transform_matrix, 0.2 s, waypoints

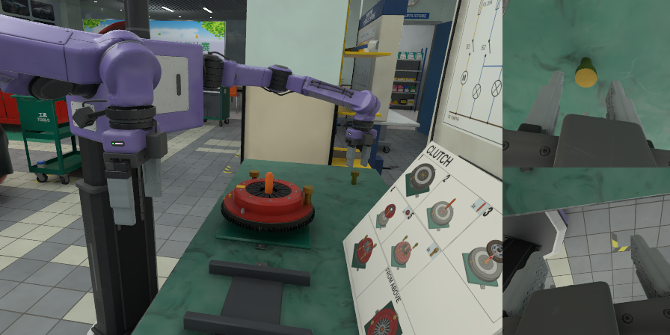R 410 -280 186, 2 1 -100, 49 -87 0, 94. L 506 554 82, -1 0 -100, -59 -80 0, 49. Base. Camera 823 -564 401, -54 78 -30, 81 58 4
right matrix: 0.870 0.493 0.015 0.410 0.493 -0.870 0.013 -0.280 0.020 -0.004 -1.000 0.186; gripper: 0.094
left matrix: 0.804 -0.594 -0.006 0.506 -0.594 -0.804 0.000 0.554 -0.004 0.004 -1.000 0.082; gripper: 0.049
base: 0.000 0.000 0.000

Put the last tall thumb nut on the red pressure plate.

left matrix: 0.803 -0.596 -0.003 0.506 -0.596 -0.803 0.003 0.555 -0.004 0.000 -1.000 0.079
